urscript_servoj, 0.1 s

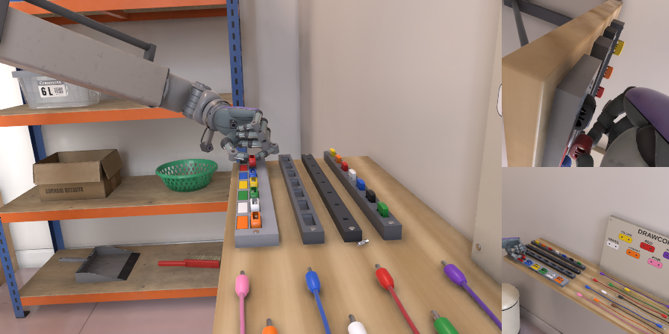R joints -55 68 255 -72 -86 35, 587 413 32, 21 -90 -38, 97 23 0, 0, tips 17 38 104, 19 61 104, 7 33 77, -8 29 70, -17 30 62. Torso joints 697. Base. Camera 740 -242 212, -22 94 -28, 98 21 -5
servoj([-0.9666, 1.1900, 0.255, -1.2642, -1.5088, 0.6186])
rq_move(255)
set_thumb([0.017, 0.038, 0.104])
set_index([0.019, 0.061, 0.104])
set_middle([0.007, 0.033, 0.077])
set_ring([-0.008, 0.029, 0.070])
set_little([-0.017, 0.030, 0.062])
set_torso([0.697])
set_base([0.000, 0.000, 0.0000])

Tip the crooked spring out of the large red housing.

servoj([-0.9654, 1.1856, 0.257, -1.2640, -1.5065, 0.6216])
set_thumb([0.018, 0.041, 0.103])
set_index([0.019, 0.059, 0.103])
set_middle([0.007, 0.033, 0.078])
set_ring([-0.008, 0.029, 0.069])
set_little([-0.016, 0.031, 0.062])
set_base([0.000, 0.000, 0.0001])
